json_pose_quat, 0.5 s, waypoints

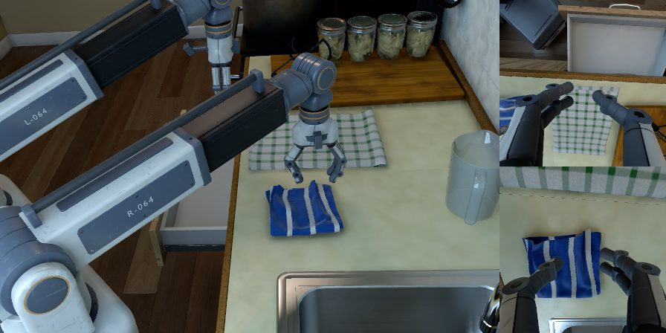R 639 -198 977, 3 -2 -100, 78 -63 3, 53, tips 0 -37 146, 12 32 147, -12 33 147. L 642 94 1068, 0 0 -100, 71 71 -1, 26, tips 0 23 145, 12 -21 147, -12 -21 146. Camera -27 -782 1693, 50 61 -61, 73 -67 -7
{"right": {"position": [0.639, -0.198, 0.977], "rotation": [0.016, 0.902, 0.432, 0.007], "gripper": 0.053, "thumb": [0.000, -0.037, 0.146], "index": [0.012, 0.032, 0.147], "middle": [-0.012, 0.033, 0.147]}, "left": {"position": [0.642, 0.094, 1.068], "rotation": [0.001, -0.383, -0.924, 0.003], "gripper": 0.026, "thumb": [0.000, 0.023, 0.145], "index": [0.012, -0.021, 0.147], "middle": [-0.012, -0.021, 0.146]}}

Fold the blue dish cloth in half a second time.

{"right": {"position": [0.641, -0.195, 0.969], "rotation": [0.016, 0.907, 0.421, 0.005], "gripper": 0.028, "thumb": [0.000, -0.024, 0.145], "index": [0.012, 0.022, 0.146], "middle": [-0.012, 0.022, 0.146]}, "left": {"thumb": [0.000, 0.022, 0.145]}}
